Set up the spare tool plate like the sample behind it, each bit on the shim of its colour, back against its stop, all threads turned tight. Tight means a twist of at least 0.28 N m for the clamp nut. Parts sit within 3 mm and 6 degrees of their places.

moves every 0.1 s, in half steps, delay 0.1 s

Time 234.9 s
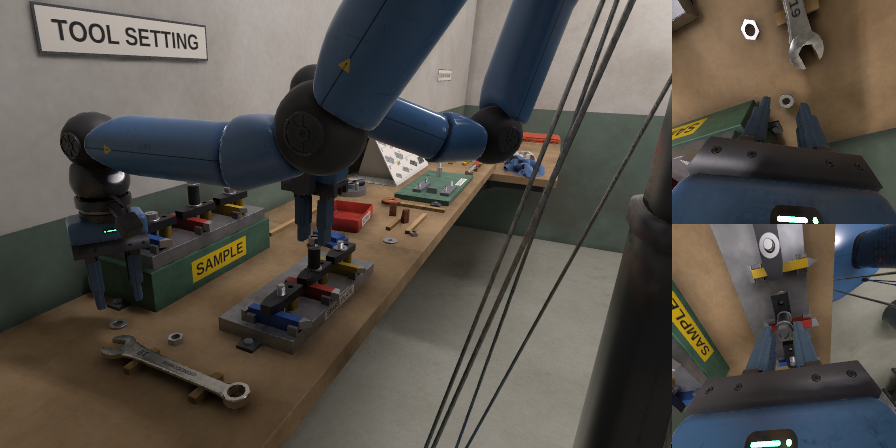C519 R491564417500600500594500465027e566523439 L421581393500600501417500445039e495513365

R500500500500386500500
R500500500500384500500
R500500500500384500500
R500498500500394500486
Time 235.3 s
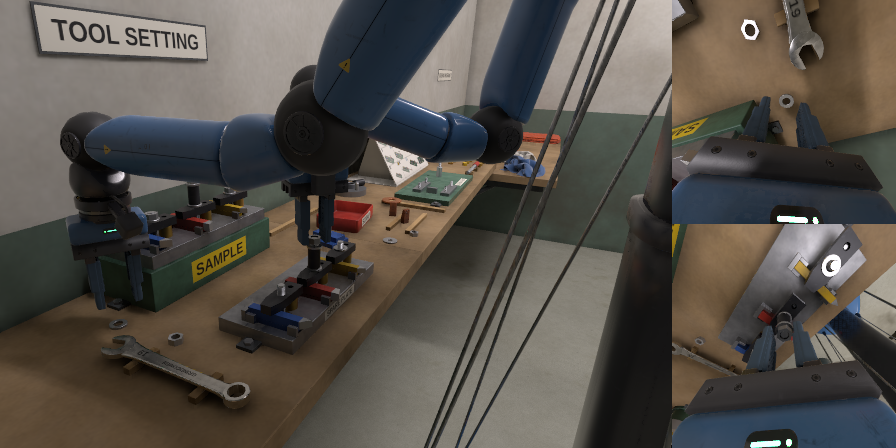C519 R491565417500600500587500550027e566523439 L421581393500600501417500445039e495513365

R500498500500434500500
R500500500501476501500
hold
R503500500500500500500
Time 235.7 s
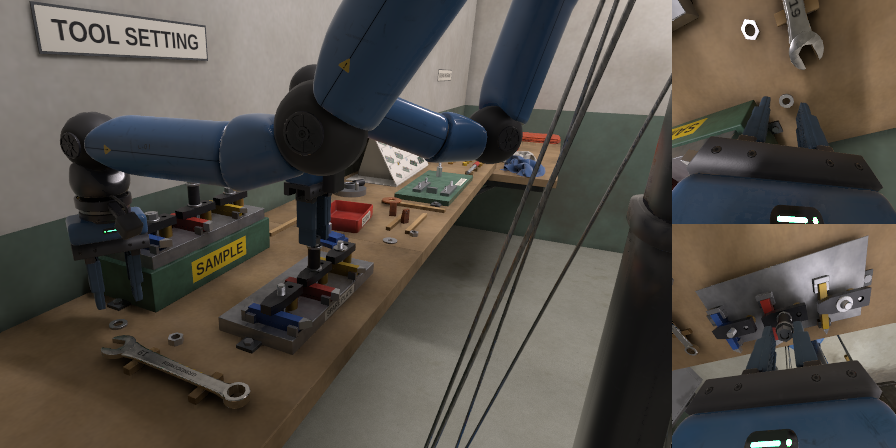C519 R491565417500600500551500586026e566523439 L421581393500600501417500445039e495513365

hold
hold
R501498499500500500492
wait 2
R501498499500548500500
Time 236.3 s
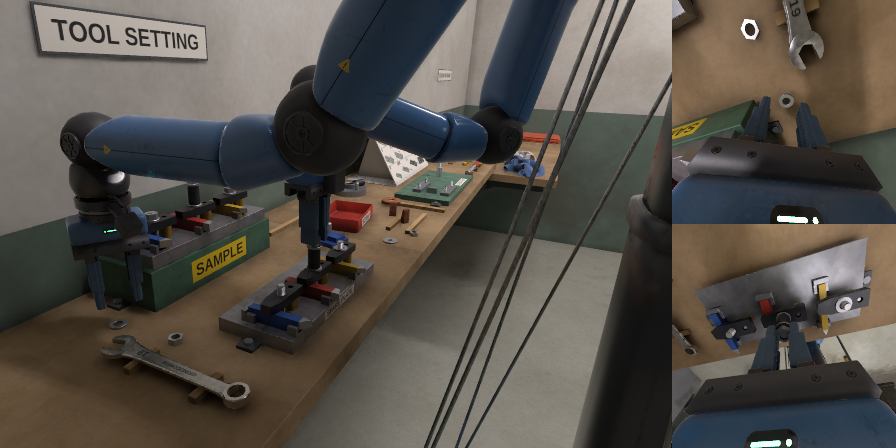C519 R491565417500600500551500586018e566523439 L421581393500600501417500445039e495513365

R501498499500598500500
R501498499500614500500
R501498499500614500500
R500498497499614501500
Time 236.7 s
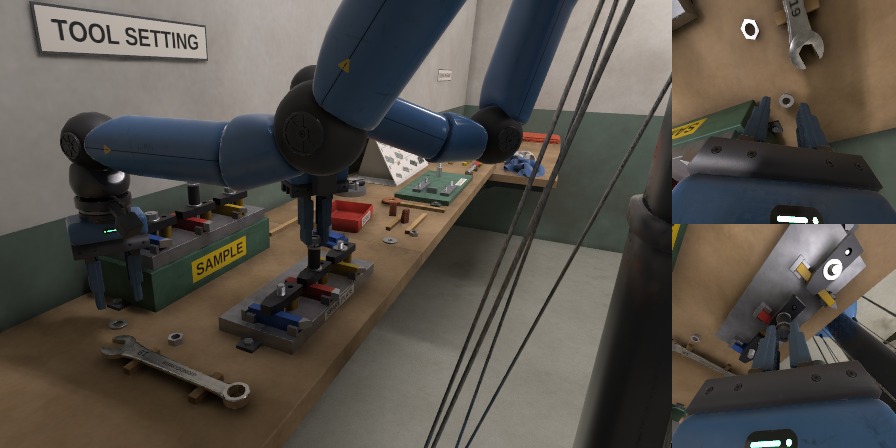C519 R491565417500600501594500534018e566523439 L421581393500600501417500445039e495513365

R500498497499616501500
R500498497500616500500
R500498497500614500500
R500498497499614501500
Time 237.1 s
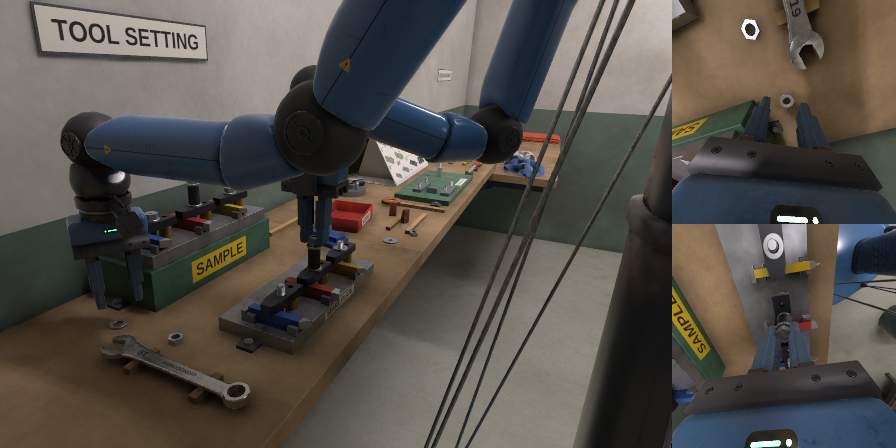C519 R491565417500600500587500450018e566523439 L421581393500600500417500445039e495513365

R499498499499616501500
R499498499500616500500
R499498499500616500500
R499498499499616501500
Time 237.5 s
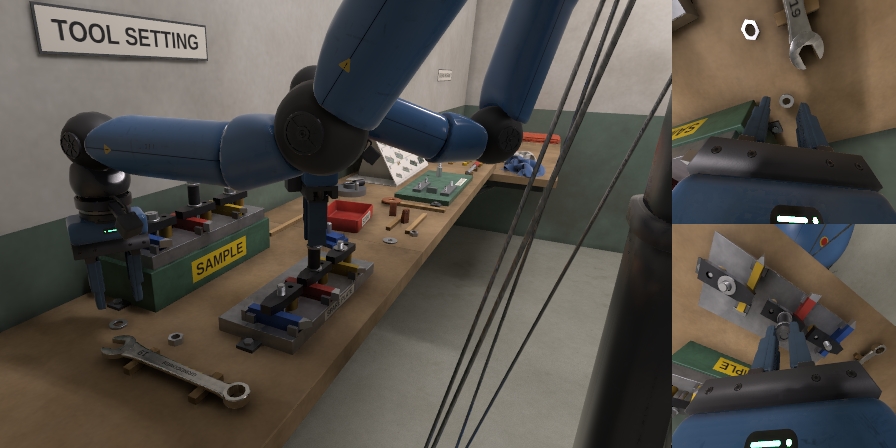C519 R491565417500600500518500402018e566523439 L421581393500600501417500445039e495513365

R499498499500616500500
R499498499500614500500
R499498499500614500500
R499498499500616500500
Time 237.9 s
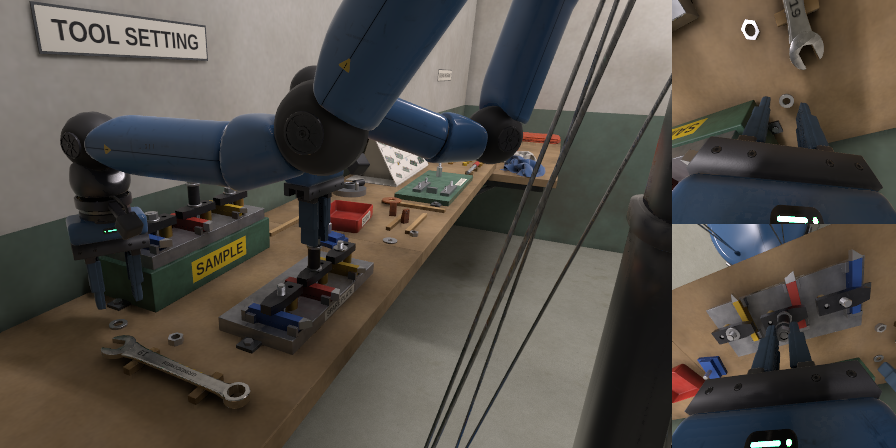C519 R491565417500600500436500423018e566523439 L421581393500600501417500445039e495513365

R500498500501616501500
R500498500501614501500
R500498500500616500500
R500498500500616500500
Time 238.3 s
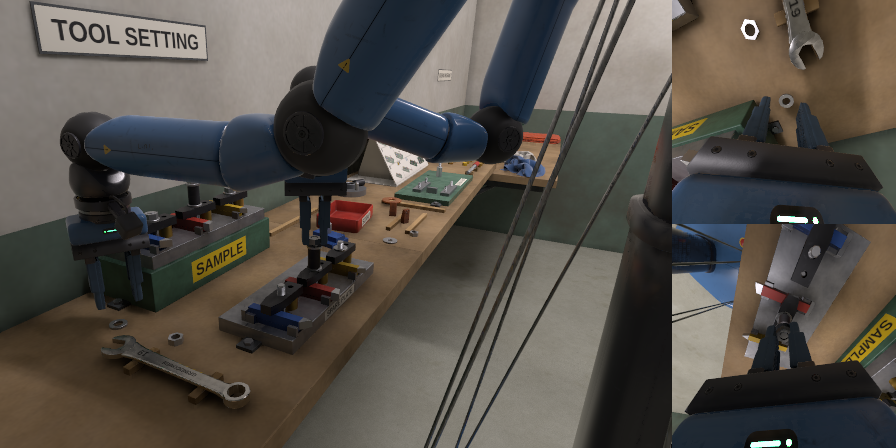C519 R491565417500600500400500500018e566523439 L421581393500600501417500445039e495513365

R500498500500614500500
R500498500500614500500
R500498500500608500510
R500498500500568500509
